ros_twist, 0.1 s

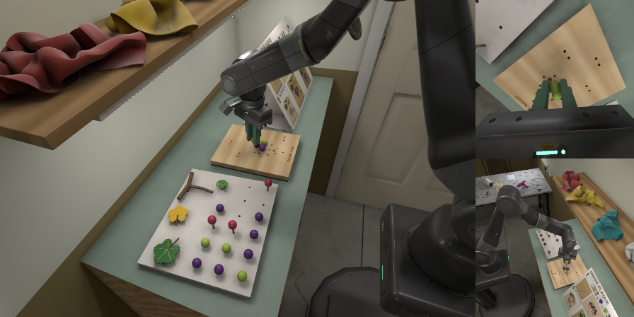R 567 -178 84, 0 0 -100, 88 -47 0, 19. Base. Camera 356 394 583, 31 -66 -69, -93 -37 -6

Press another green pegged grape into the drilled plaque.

twist: {linear: {x: 0.001, y: -0.002, z: -0.064}, angular: {x: 0.00, y: 0.00, z: 0.00}}
gripper: {position: 0.000}
cmd_vel: {linear: {x: 0.000, y: 0.000}, angular: {z: 0.00}}
